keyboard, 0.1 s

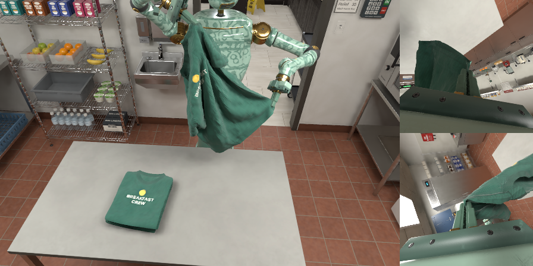R -25 416 1141, 72 45 -53, -37 89 26, 2. L 362 830 1157, -39 66 -65, 51 -43 -75, 3. Base. Camera 1297, 0 66 75, 100 0 0

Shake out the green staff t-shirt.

R> a7 f5 w4 x2 L> d10 r14 e1 l2 z2
